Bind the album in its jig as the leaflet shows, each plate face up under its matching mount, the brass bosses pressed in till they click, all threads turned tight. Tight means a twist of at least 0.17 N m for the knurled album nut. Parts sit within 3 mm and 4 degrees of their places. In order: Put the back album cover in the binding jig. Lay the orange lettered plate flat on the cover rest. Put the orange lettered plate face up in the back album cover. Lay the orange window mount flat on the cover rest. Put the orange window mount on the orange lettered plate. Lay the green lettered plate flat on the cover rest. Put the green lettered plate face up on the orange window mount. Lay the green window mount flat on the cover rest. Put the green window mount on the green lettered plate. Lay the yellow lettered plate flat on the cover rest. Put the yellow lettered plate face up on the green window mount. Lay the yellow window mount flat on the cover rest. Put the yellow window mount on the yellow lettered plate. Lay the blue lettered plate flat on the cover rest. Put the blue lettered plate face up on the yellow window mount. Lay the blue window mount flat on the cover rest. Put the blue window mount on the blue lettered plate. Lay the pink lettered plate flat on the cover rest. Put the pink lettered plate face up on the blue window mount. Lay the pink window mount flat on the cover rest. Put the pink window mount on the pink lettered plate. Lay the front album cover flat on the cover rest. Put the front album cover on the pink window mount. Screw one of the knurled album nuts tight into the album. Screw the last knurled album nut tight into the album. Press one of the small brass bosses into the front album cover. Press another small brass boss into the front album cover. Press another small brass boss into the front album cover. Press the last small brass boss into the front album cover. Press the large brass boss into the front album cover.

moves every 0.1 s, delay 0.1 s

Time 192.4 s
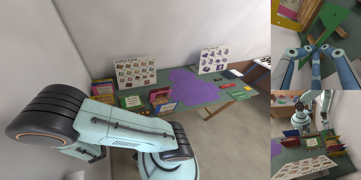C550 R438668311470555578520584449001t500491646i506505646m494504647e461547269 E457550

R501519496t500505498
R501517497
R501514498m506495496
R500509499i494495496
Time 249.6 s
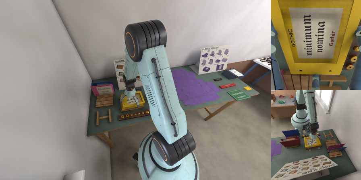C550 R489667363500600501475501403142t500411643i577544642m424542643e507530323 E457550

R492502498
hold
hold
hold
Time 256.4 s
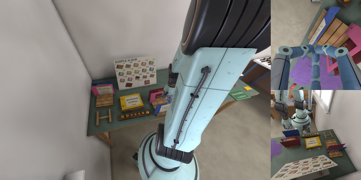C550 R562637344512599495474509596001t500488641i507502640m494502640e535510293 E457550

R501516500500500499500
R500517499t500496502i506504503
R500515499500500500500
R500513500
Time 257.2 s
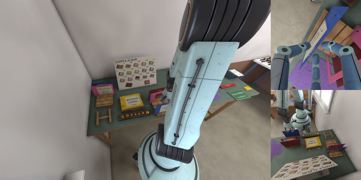C550 R562647343513599494474509596028t500478647i519511647m482511646e537513302 E457550

Rt500506500i495497500m504498500
Ri495497500
Rt500506500i495497500m504497500
Rt500505500i495497500m504498500
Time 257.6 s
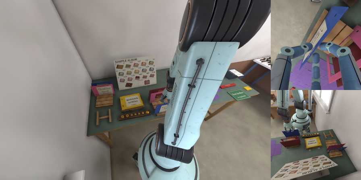C550 R562647343513599494474509596018t500483647i515509647m485509646e537513302 E457550

Rt500505500i495497500m504498500
Rt500506500i495497500m504498500
Rt500505500i495497500m504497500
Rt500501499i494497499m504497500
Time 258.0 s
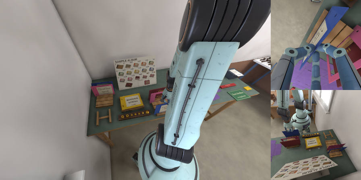C550 R562647343513599494474509596006t500490647i509506648m490506647e537513302 E457550

Rt500500499i494496499m504497500
Rt500505498i496497497m503498498
Rt500511495i491494493m508495494
Rt500515493i486491489m514492490
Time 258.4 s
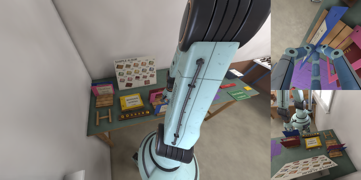C550 R562647343513599494474509596002t500490647i506504647m492505647e537513301 E457550

Rt500515492i484489488m515491489
R500499500i485490489m514491490
R500491501
R500479501
R500466501
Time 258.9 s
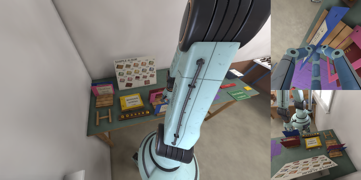C550 R562644343513599494474509596000t500492647i505505646m493505645e536511297 E457550

R499457501
R499449501i486490490
R500445502
R498444503499499500500
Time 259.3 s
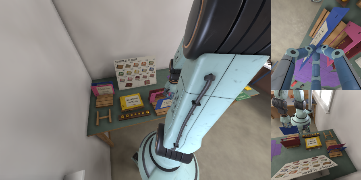C550 R562624344513599495474508596000t500492647i505505646m493505645e532508281 E457550

R493445506499496499500
R478457513497486498500
R461473521495475496500
R451484526494468496500
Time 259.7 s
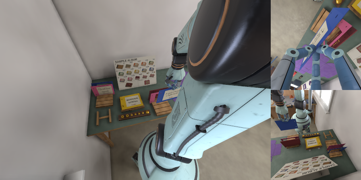C550 R555603348516599495459511591000t500492647i505505646m493505645e531507274 E457550

R449491525494466498500
R446495520494464501500
R443498515494462505500
R443503508495462508500
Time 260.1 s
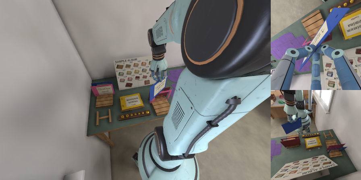C550 R532599357521598496420519556000t500492647i505505646m493505645e530508280 E457550

R443507502497462511500
R443510497499461510500
R443513493502461507500t500514492i487490491
R444517489506461503500
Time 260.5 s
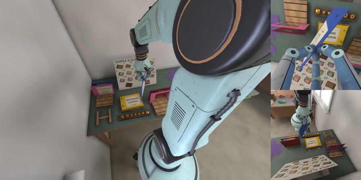C550 R510601357511599501401511509000t500492647i505505646m493505645e529508281 E457550

R445520486509461498500
R447521484511462493500
R448523481513463489500
R449526478514463487500
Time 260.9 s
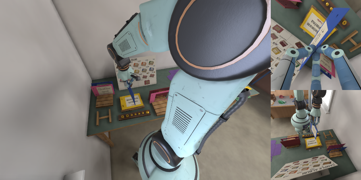C550 R487609352510598518412517455000t500492646i505505646m493505645e528508280 E457550

R451528476514464488500
R454531473514465491500
R456532471515465493500
R461533470516467494500
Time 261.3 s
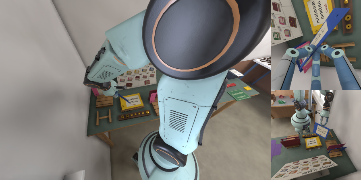C550 R463622341509587548457547423000t500492646i505505646m493505645e516511283 E457550

R463535468517468496500
R464536466518469496500
R465537466519470496500
R467539468520473496500
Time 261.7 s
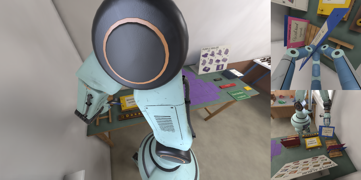C550 R449634330491573567493567426000t500492647i505505646m493505645e501515282 E457550

R472539472518478496500
R482535481512485497500
R492529491506493499500
R498519497502497500500
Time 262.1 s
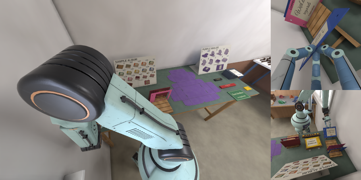C550 R437650319471555578519583448000t500492647i505505646m493505645e473533275 E457550

hold
hold
hold
R502506495
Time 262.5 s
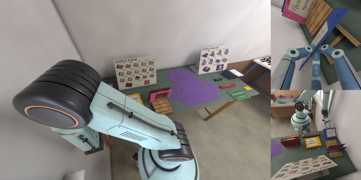C550 R436654318470554578520584449000t500492647i505505646m493505645e471535275 E457550

R504512491t500513493i491491494m511493493
R504516490t500511494i493492495m509494494
R504516490t500510495i494493496m508495495
R504517490i495494496m507495496
